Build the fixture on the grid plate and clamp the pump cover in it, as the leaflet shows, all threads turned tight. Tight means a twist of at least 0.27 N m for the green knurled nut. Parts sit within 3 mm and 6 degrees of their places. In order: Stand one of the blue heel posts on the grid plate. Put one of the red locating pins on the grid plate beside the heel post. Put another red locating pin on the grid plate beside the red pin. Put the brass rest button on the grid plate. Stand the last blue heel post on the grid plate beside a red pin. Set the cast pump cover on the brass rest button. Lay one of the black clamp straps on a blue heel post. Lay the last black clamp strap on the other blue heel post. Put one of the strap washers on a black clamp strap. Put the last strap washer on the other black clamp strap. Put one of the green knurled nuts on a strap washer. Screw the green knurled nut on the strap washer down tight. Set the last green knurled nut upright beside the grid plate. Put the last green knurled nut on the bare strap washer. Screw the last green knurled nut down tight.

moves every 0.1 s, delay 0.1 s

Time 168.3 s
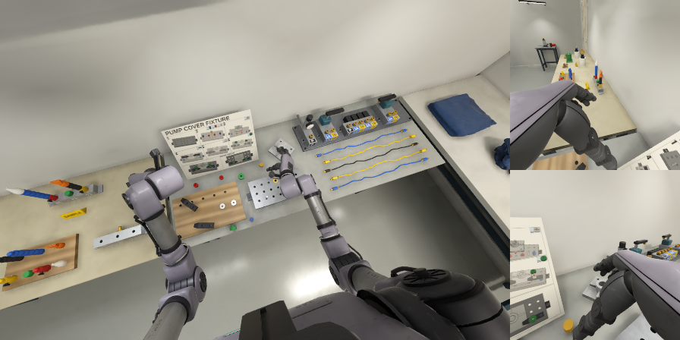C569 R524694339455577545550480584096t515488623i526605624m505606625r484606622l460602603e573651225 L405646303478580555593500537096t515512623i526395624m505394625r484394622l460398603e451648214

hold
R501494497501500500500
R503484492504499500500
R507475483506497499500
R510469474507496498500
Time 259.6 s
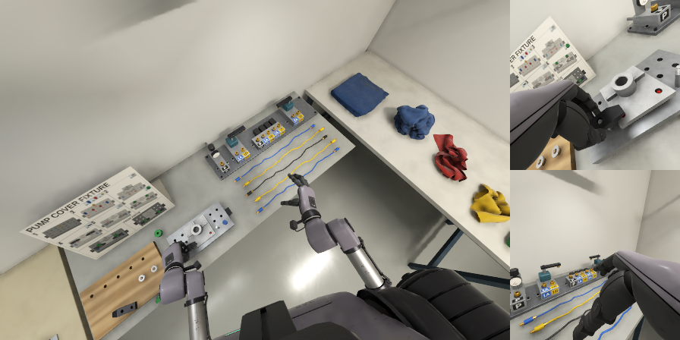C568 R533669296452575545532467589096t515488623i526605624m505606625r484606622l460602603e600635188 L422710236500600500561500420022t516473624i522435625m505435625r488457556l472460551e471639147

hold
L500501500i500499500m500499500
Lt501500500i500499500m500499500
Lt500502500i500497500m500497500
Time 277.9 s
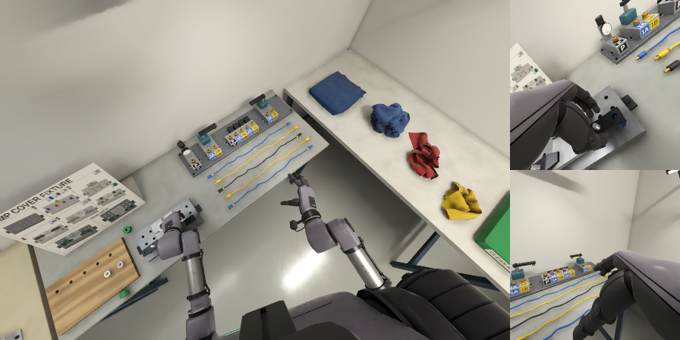C568 R534670294453575545533467589096t515488623i526605624m505606625r484606622l460602603e600635185 L417708265503600499559498419039t515480624i523426626m505426626r489460566l473462559e466651173

L467485477500493501500
L460498472500491501500
L458505471500491501500
L457506471500491501500
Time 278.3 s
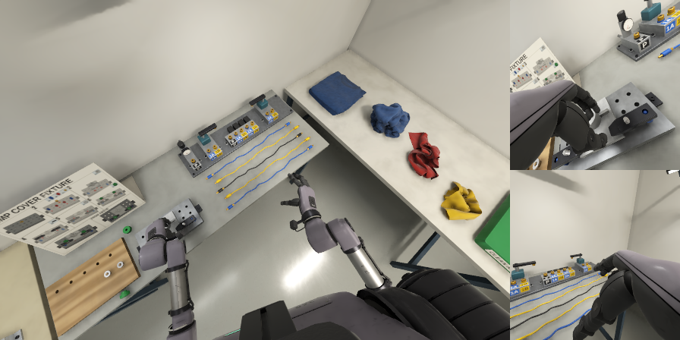C568 R534670294452575545533467589096t515488623i526605624m505606625r484606622l460602603e601635186 L404702256502600500567498426039t515480624i523426626m505426626r489460566l473462559e452649163

L457506471500490501500
L458505471501490501500
L458505471501491501500
L457506470500491501500
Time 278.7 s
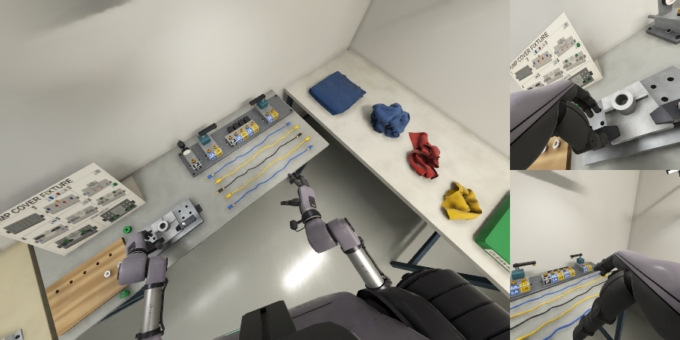C568 R534670294452575545533467589096t515488623i526605624m505606625r484606622l460602603e601635186 L385704244501600501577500436039t515480624i523426626m505426626r489460566l473462559e432641152

L457505471500491502500
L458505471500490502500
L458506471500490501500
L457506471500491501500
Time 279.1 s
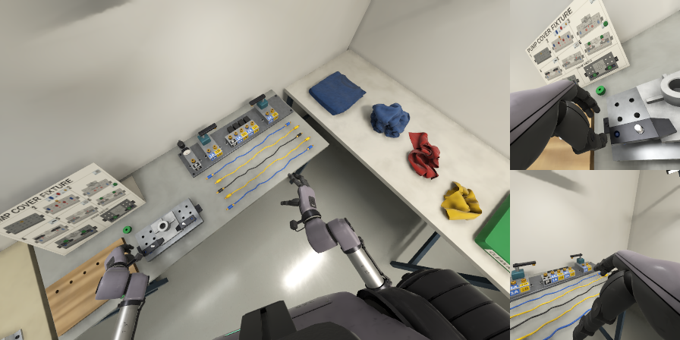C568 R534670294452575545533467589096t515488623i526605624m505606625r484606622l460602603e601635186 L367706231499600501585501447039t515480624i523426626m505426626r489460566l473462559e416630146

L458505471500491501500
L461506473500491501500
L473511482500494501500
L486515491500497501500
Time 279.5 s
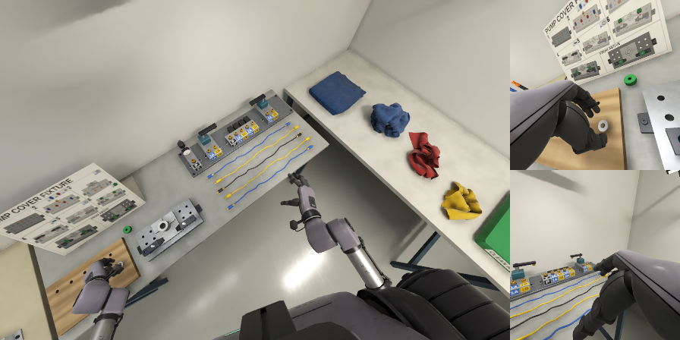C569 R534667294452575545532467589096t515488623i526605624m505606625r484606622l460602603e602633186 L350706218499600501592502460039t515480624i523426626m505426626r489460566l473462559e408619144

L497512497
hold
hold
hold
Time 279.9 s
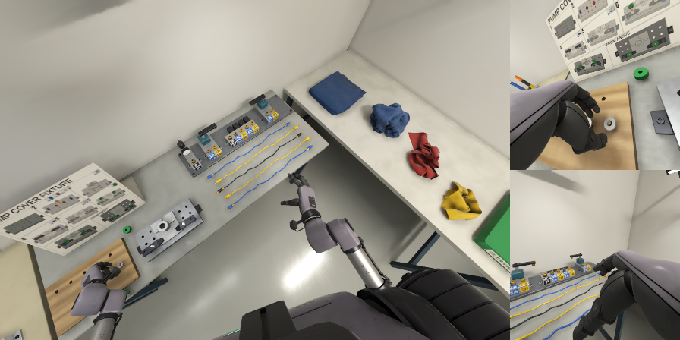C568 R534670294453575545533467589096t515488623i526605624m505606625r484606622l460602603e600635185 L345713217498600501592502461039t515480624i523426626m505426626r489460566l473462559e408625147

hold
hold
hold
L501508504
L502515509t500499500i500503499m500503499
